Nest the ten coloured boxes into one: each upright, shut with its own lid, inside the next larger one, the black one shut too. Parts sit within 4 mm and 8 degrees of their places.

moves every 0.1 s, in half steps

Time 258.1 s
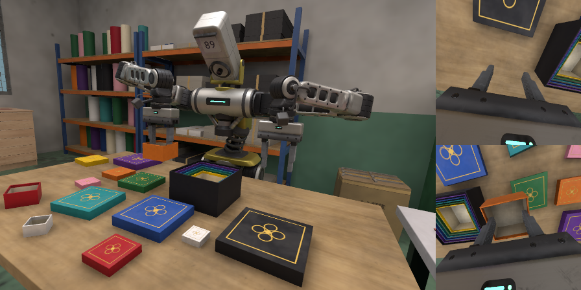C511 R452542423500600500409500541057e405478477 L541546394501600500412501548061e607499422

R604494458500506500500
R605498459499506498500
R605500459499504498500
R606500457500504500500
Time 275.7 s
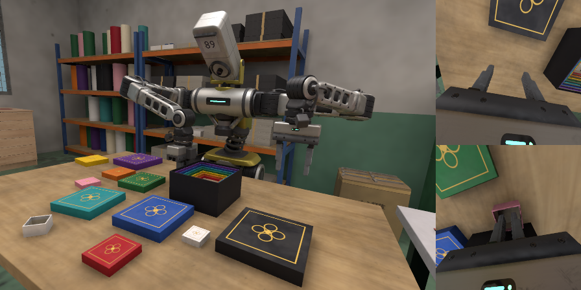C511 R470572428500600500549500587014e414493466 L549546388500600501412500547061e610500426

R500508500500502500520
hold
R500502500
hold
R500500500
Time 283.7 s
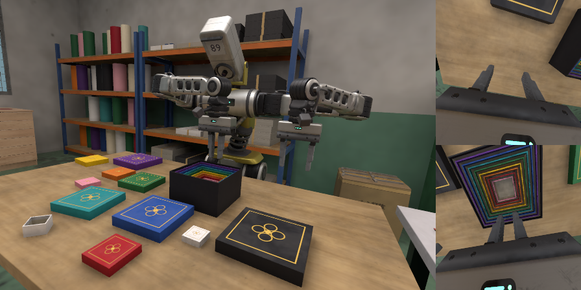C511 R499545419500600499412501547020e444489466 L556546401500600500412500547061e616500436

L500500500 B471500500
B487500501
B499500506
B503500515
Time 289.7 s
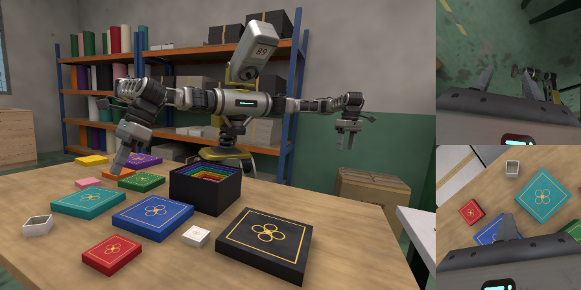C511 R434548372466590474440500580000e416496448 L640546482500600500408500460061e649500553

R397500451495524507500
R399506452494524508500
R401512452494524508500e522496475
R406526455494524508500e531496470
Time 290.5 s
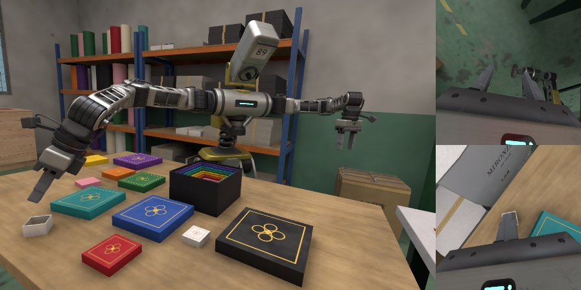C511 R401559357452586482464500593000e426498438 L640546482500600500408500460061e649500553

R499526497
R503514499
R500508500
hold
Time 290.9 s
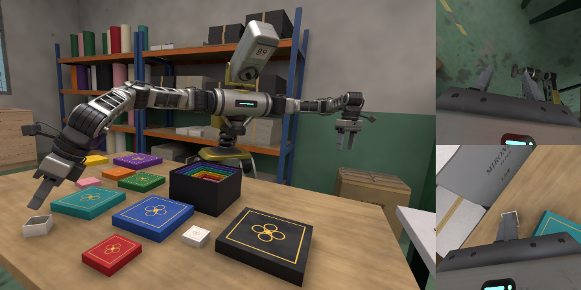C511 R401563356452586481464500593000e427500437 L640546482500600500408500460061e649500553

R500504500
hold
hold
hold
R502510501
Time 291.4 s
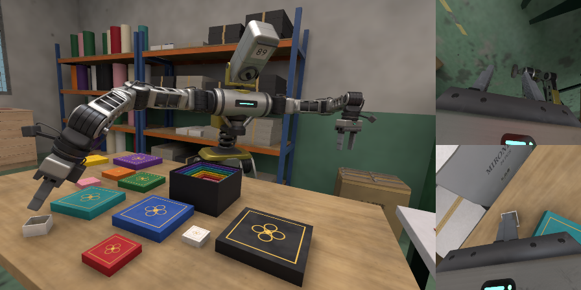C511 R401563356452586481464500593000e427500437 L640546482500600500408500460061e649500553

R502524501
R503532499
R501532498
R500526500
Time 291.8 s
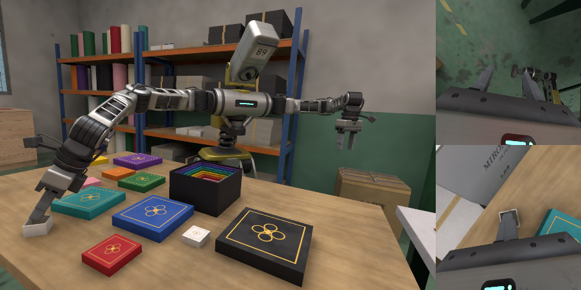C511 R402569356452586481464500593000e428502436 L640546482500600500408500460061e649500553

R500518500
R500510500
R502506501500498500520
R500504500
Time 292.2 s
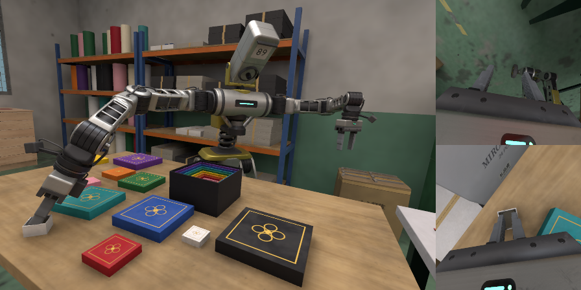C511 R402572356452586481463500593017e428503436 L640546482500600500408500460061e649500553

hold
R500502500
R500500500
R502490501
R508478506
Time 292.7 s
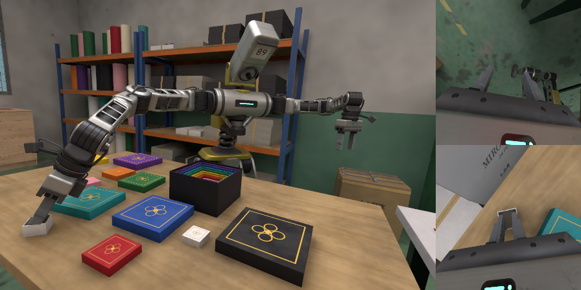C511 R402571356452586481463500593017e428503436 L640546482500600500408500460061e649500553

R528462516500494500500
R551452529500488500500
R568452538500484500500
R579456543502482501500
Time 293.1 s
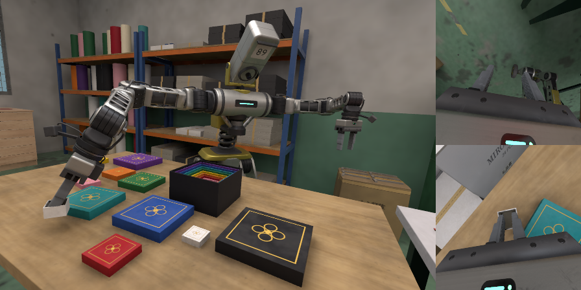C511 R411562362454586477456500590017e420499443 L640546482500600500408500460061e649500553

R587462546502482501500
R592466549501480498500
R591468551501480498500
R591466551500480500500
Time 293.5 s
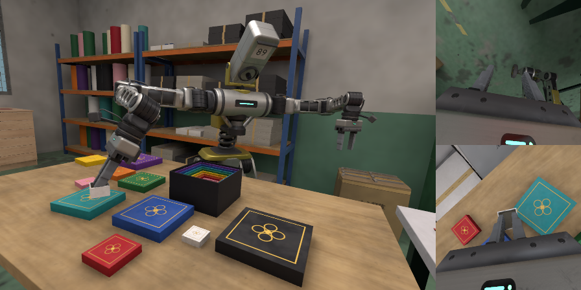C511 R430554372458586471444500583017e415498449 L640546482500600500408500460061e649500553

R593468551502480501500e498488504
R593468551502480501500
R595468552503480499500
R595468552503480499500
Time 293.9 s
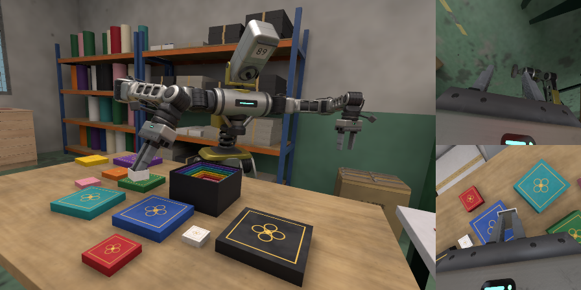C511 R450547383462586465432500573017e416496448 L640546482500600500408500460061e649500553

R594466550500478500500
R594468550500478500500
R595468552501480498500
R595470552503480499500e539468465
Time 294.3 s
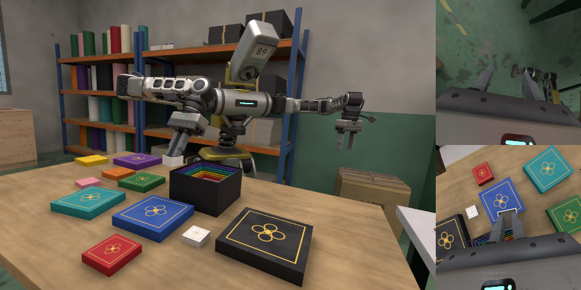C511 R470540394468585459421500561017e421493443 L640546482500600500408500460061e649500553

R593480551502480501500
R588498549502480501500
R572534540503484499500
R550562526501488498500
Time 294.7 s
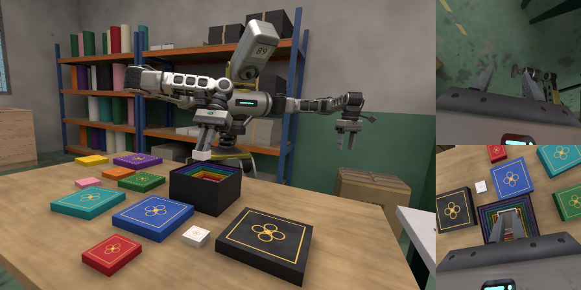C511 R489540404474586455413500550017e431488435 L640546482500600500408500460061e649500553

R527570514
R510560507
R502540501
R500524500
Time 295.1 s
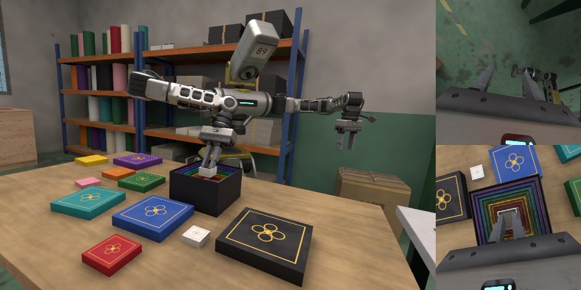C511 R492553406475586455412500548017e435492432 L640546482500600500408500460061e649500553

R500514500
R500508500
hold
R500502500
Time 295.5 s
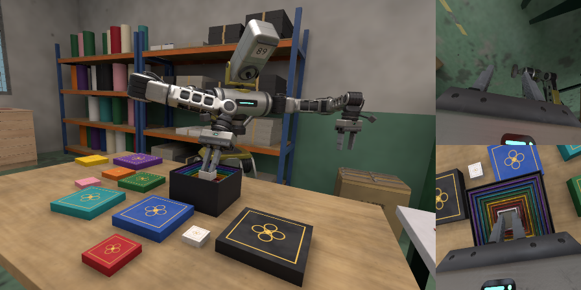C511 R492555406475586455412500548017e435493432 L640546482500600500408500460061e649500553

hold
hold
hold
R500512500
R500526500497498501500e506504496
